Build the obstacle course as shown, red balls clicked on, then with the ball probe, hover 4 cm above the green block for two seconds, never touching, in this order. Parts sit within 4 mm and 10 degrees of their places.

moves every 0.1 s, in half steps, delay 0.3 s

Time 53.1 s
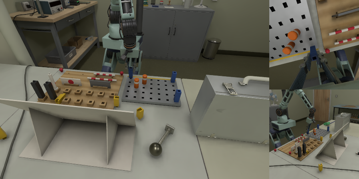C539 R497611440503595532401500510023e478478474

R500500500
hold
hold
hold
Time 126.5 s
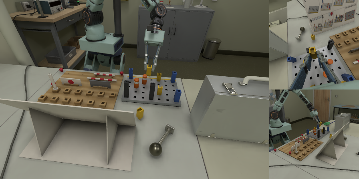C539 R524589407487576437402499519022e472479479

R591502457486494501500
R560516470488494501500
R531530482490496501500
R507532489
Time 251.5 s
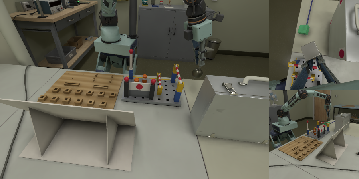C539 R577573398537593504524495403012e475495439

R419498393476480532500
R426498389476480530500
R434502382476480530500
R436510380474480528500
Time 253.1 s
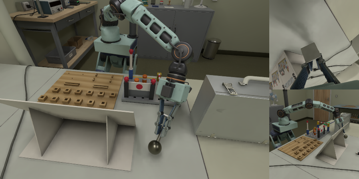C539 R527608327479585451574481435012e487524426

hold
hold
hold
R500496500
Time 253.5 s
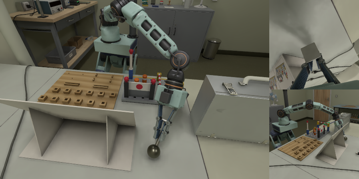C539 R527615327479584449575480437012e488526425

R500502500498500502500
R500506502
R504506506
R505508508
R505508508
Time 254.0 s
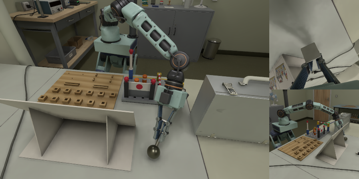C539 R527616327479584449575481437012e488526425

R504508506
R504508506
R504508506
R504508506
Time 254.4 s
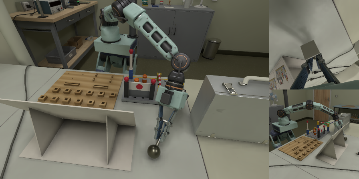C539 R528618328478583448575480437012e489526426

R505510508
R505510508
R504508506
R504508504
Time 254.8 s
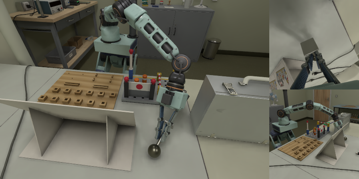C539 R529619329478583448575480437012e490527426

R504510506
R504508506
R504508506
R504504504
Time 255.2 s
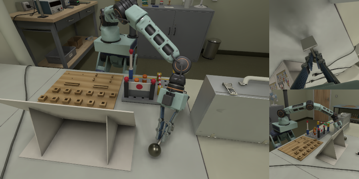C539 R530622330478583448575481437012e491528426

hold
hold
R500498502
R500502502
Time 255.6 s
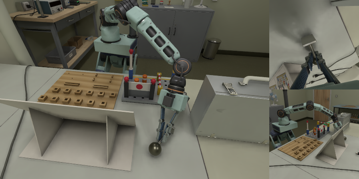C539 R531624331478583448575481437012e492529426

hold
R500502500
hold
hold
R500496500498500500500
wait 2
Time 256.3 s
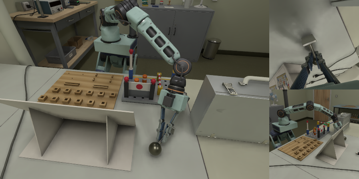C539 R531624331478583449575481437012e492529426

hold
R500496502
hold
hold
R500496500
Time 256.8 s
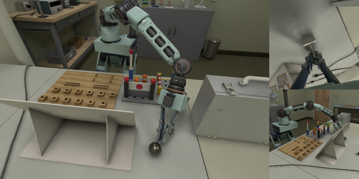C539 R531624331478583448575480437012e492529426

R500500500500500500517
hold
hold
hold
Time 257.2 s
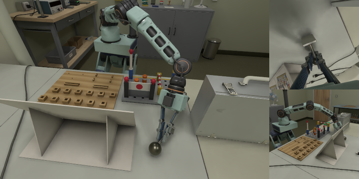C539 R531624331478583448575480437012e492529426

hold
R500498504502500500500
R503492510
R507476516502500498500
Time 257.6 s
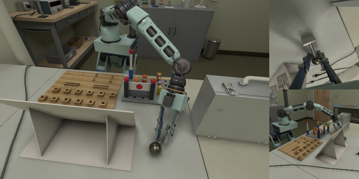C539 R531624331478582448575480437029e492529426

R512458523502500500507
R510436527
R510418525500500500523
R507408520
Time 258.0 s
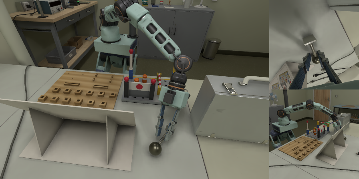C539 R532621333479583449575480437029e492526427

R505408514502502500524
R503414510
R503422508500500500504
R503438508
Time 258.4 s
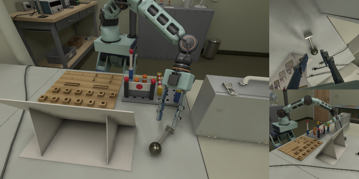C539 R534603339479583448575480437059e490514431

R502452506
R502466504
R502478502
R502488500
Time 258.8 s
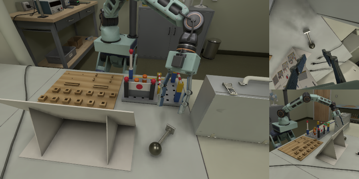C539 R535588340479583449575480437069e488506435

hold
R500500500
hold
hold
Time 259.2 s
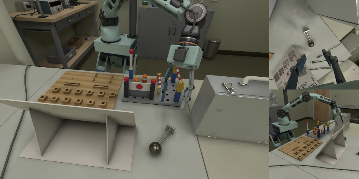C539 R535583341479583449575480437069e488504436

hold
hold
R500502498
hold
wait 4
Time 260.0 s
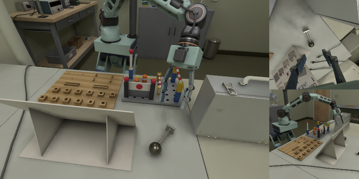C539 R535583340479583449575481437069e488505436

hold
hold
hold
hold
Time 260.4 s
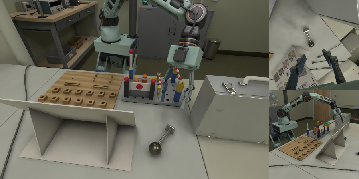C539 R535583340479583449575481437069e488505436

hold
hold
hold
hold
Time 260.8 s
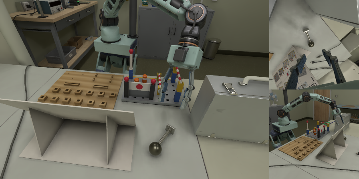C539 R535583340479583449575481437069e488505436

hold
hold
hold
hold
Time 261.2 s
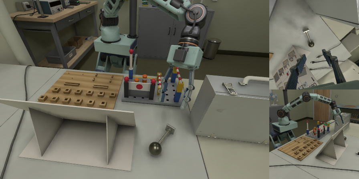C539 R535583340479583449575481437069e488505436

done
